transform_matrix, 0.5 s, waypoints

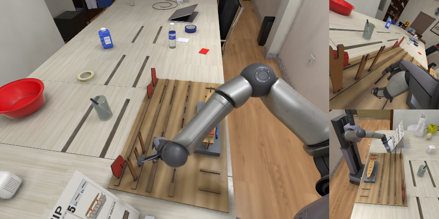R 562 -65 122, 28 16 -94, 51 -86 0, 28, tips 13 12 105, 13 67 105, 5 37 63, -8 34 56. Base. Camera 353 199 711, 34 -60 -73, -89 -45 -5
matrix: 0.813 0.507 0.285 0.562 0.481 -0.862 0.163 -0.065 0.328 0.004 -0.945 0.122; gripper: 0.028; thumb: 0.013 0.012 0.105; index: 0.013 0.067 0.105; middle: 0.005 0.037 0.063; ring: -0.008 0.034 0.056
base: 0.000 0.000 0.000

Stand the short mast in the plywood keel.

matrix: 0.878 0.262 0.401 0.604 0.239 -0.965 0.107 -0.048 0.415 0.002 -0.910 0.094
